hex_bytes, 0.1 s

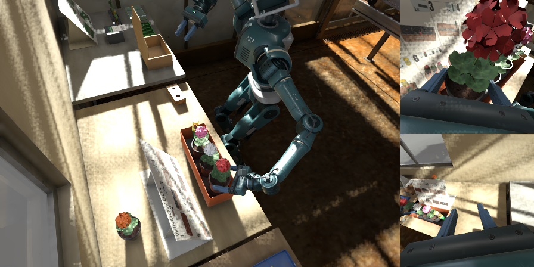R -53 585 988, -56 55 -62, -74 0 67, 46. L 125 878 434, -80 49 35, 40 0 91, 88. Base. Camera 1045, 4 80 60, 100 -5 0

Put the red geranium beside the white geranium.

8008008008008008009417F68018028008008004AA800800800
